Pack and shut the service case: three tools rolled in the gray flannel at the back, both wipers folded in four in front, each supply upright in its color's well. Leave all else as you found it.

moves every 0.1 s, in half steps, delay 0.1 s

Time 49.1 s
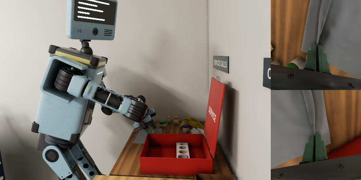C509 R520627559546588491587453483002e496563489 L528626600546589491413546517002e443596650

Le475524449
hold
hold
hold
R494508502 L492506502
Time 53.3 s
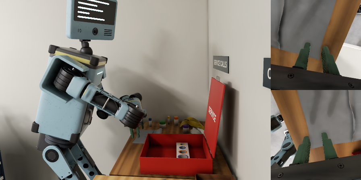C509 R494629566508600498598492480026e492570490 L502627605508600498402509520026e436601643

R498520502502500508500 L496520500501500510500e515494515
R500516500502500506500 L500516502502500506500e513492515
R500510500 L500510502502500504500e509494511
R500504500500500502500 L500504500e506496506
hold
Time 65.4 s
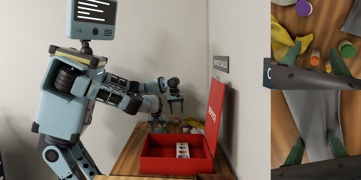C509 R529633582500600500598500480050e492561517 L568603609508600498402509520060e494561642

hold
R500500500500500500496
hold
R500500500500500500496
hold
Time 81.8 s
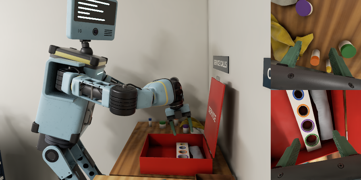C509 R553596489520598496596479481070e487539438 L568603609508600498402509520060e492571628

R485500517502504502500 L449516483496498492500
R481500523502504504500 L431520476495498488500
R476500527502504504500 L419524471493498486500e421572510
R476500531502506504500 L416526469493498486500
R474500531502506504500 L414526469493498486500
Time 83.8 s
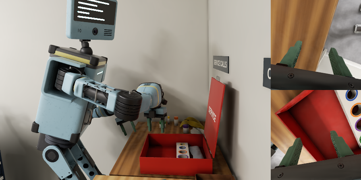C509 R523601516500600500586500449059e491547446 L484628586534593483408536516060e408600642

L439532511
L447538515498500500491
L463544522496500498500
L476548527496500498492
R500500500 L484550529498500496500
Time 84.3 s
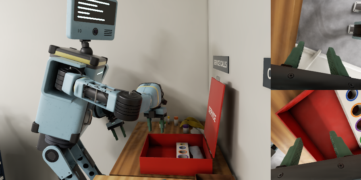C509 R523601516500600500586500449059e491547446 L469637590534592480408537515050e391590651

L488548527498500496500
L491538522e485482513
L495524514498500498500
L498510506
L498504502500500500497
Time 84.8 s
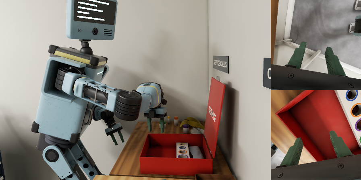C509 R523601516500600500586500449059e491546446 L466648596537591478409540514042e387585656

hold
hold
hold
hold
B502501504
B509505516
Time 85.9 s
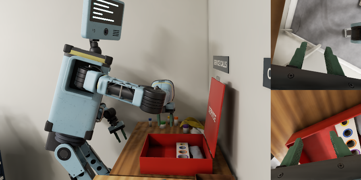C509 R541601541500600500593500464059e515547464 L472648612540591485408540499039e384584659

B538522564
B533519556
B525514543
B515509527
B506503511
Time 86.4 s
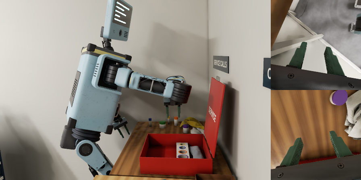C509 R557602579500600500599500483059e551547500 L476649633542591493410540480039e380584661

hold
hold
hold
hold
hold
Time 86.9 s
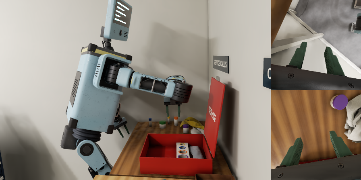C509 R557601580500600500599500484059e553547503 L475648634542591493411540480039e380584661

hold
R502500500
R510504503
R520508507
R535514512500502500500
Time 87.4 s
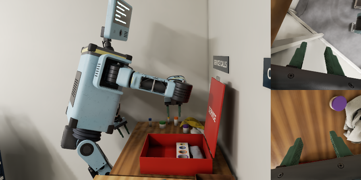C509 R559602580500600500599500484059e553547503 L475648634542591493411540480039e380584661

R551520515500504500500
R561524519
R563526520500502500500
R555528519500504500500
R543530516
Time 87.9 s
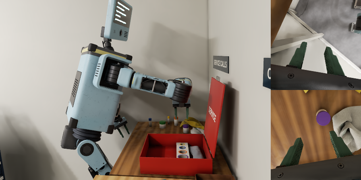C509 R573608584499600500598501482059e554548510 L475648634542591493411540480039e380584661

R527532514
R515532511500500498500
R508526508
R504516504
R502506502
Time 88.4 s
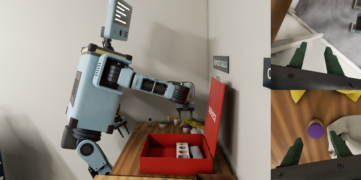C509 R578616588500600500598500481059e553551516 L475648634542591493411540480039e380584661

hold
hold
R500500500
R500502500500500500496
R500508502
R500514504500500500497
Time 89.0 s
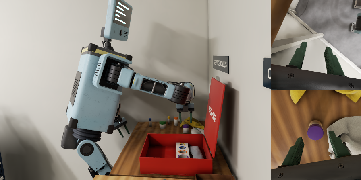C509 R579616588500600500598500481055e553552516 L475648634542591493411540480039e380584661

R500522504
R502526504
R502528504
R500526502e498504506
R498522500
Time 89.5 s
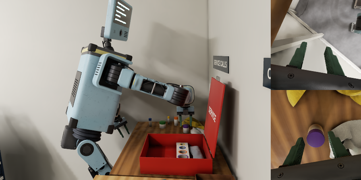C509 R579623589500600500598500481052e552554518 L475648634542591493411540480039e380584661

R500514500
R500508500
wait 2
R500500500500500500497
R500500500500500500497
hold
R500500500500500500497
R500500500500500500497
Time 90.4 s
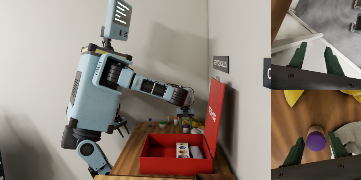C509 R579626589500600500598500481052e551555519 L475648634542591493411540480039e380584661

hold
R500500500500500500497
hold
R500500500500500500497
hold
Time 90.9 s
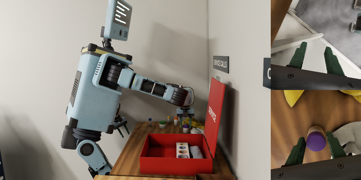C509 R579626589500600500598500481043e551555519 L475648634542591493411540480039e380584661

R500500500500500500497
hold
R500500500500500500497
hold
R500500500500500500497
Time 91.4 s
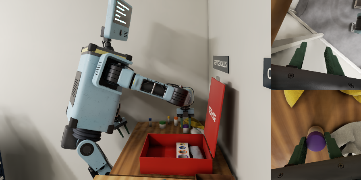C509 R579626589500600500598500481037e551555519 L475648634542591493411540480039e380584661

hold
R500500500500500500497
R500500500500500500497
R500500500500500500497
R500500500500500500497
R500500500500500500497
R500498500500500500497
R500492500500500500497
R500484498500500500497
R498470494500500500497
R497458490500500500497
R491446477500500500497
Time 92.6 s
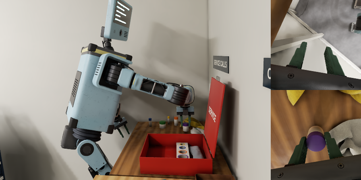C509 R579621588500600500598500481037e552554517 L475648634542591493411540480039e380584661

R484442463500500500497
R479440449500500502497
R475442441500500502497
R470454430500500500497
R464466422500500500497e487476417
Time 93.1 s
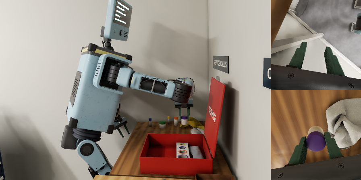C509 R574605576500600500598500481037e553547504 L475648634542590493411540480039e380584661

R461474416500500502497
R459478412500500502497
R461482410500500500497
R463484410500500500497
R467490408498500502497
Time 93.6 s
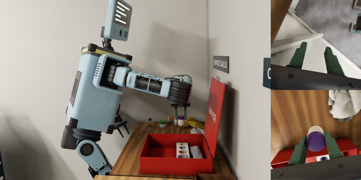C509 R563599553501600501598499481037e546542480 L475648634542590493411540480039e380584661

R475494406498500502497
R481498405500500502497
R483502403500500502497
R483502401500500500497
R483502401500500500497
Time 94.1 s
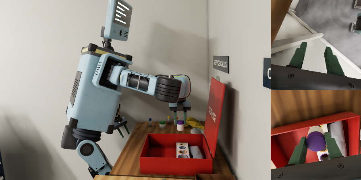C509 R557598527500600500598500481037e531535458 L475648634542590493411540480039e380584661

R483500403500500500497
R483502403498500502497
R485506407498502500497
R487512413500502500497
R488526427
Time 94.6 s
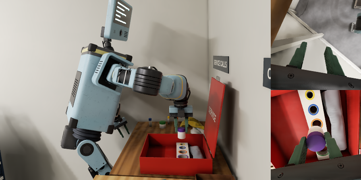C509 R553599501500600500598500480037e510524443 L475648634542591493411540480039e380584661

R489542441
R492550462
R495548478
R498542492
R500536498
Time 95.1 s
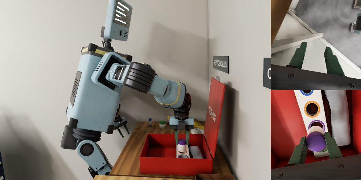C509 R551610489500600500598500480037e503520440 L475648634542591493411540480039e380584661

R500526500
R500518500
hold
hold
hold
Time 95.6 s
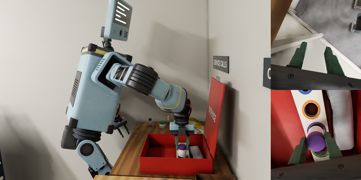C509 R551615488500600500598500480037e505522440 L475648634542591493411540480039e380584661

R502502500
R502506500
R502510500
R502508500
R502508500
R500506500
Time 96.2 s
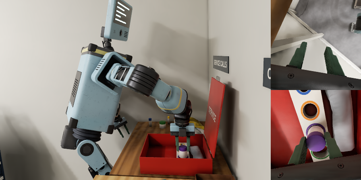C509 R551617488500600500598500480037e506523441 L475648634542591493411540480039e380584661

R500506500
R500506500
hold
R500502500
hold
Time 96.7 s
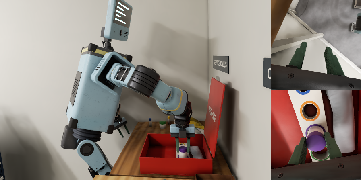C509 R552619488500600500598500480037e506524441 L475648634542591493411540480039e380584661

hold
R500504500
R500510500
R500518500
R500522500
R500518502
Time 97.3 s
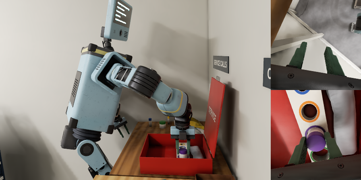C509 R552622488500600500598500480037e507525441 L475648634542591493411540480039e380584661

R500514502
hold
R500506500502500500500
hold
hold
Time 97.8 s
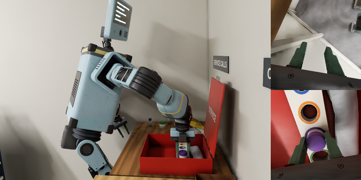C509 R551623489500600500598500480037e508526442 L475649634542591493411540480039e380584661

R500506500500500500514
hold
hold
hold
hold
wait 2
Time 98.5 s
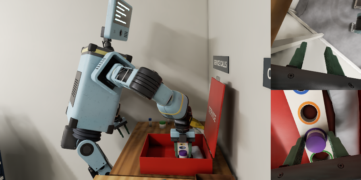C509 R551624489500600500598500480051e508526442 L475648634542591493411540480039e380584661

R500492500
R500482500
R500466500
R500454502
R499444512
R500440528
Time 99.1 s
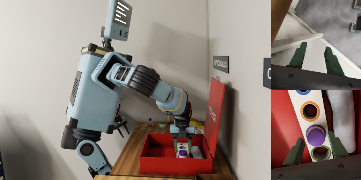C509 R551617489500600500598500480051e506523441 L475648634542591493411540480039e380584661

R499444548
R502454566500498500504
R505470582
R509484593500500500503
R509492597e577540548
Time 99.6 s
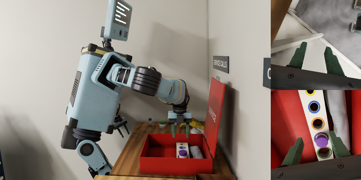C509 R552604503500600500598500481055e510525443 L475648634542591493411540480039e380584661

R508496601500500500503e581538557
R512496601
R510500601500500502503
R510498601
R508498601500500500500
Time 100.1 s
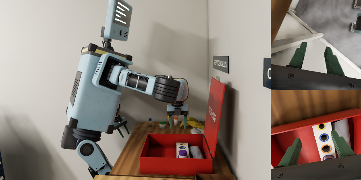C509 R555603530500600500598500481064e531537458 L475648634542591493411540480039e380584661

R504500600
R498504600e553524587
R490506600
R484508599
R480510601
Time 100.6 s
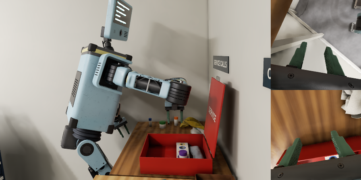C509 R555604558500600500598500480064e546544482 L475648634542591493411540480039e380584661

R480510599
R482510599
R482510599e515512599
R480510601e510508601
R482510601
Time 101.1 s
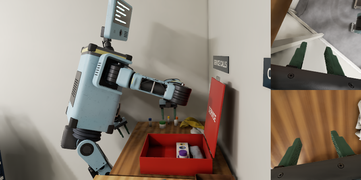C509 R550606585499600500598500480064e552551508 L475648634542591493411540480039e380584661

R483510597
R485510591
R486520575
R489526557
R492530544
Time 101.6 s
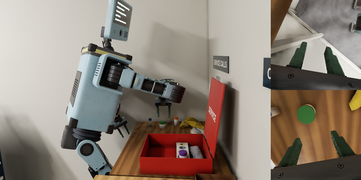C509 R545610610499600500598500480064e551554533 L475648634542591493411540480039e380584661

R494530534
R495524524
R497514516
hold
hold
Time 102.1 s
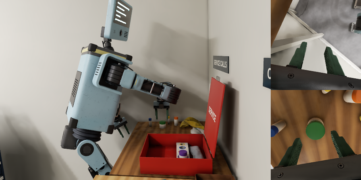C509 R543617618499600500598500481064e547557542 L475648634542591493411540480039e380584661

R500500500
hold
R500502500500500500497
R500506502500500500497
R502514504
R502522504500500498500
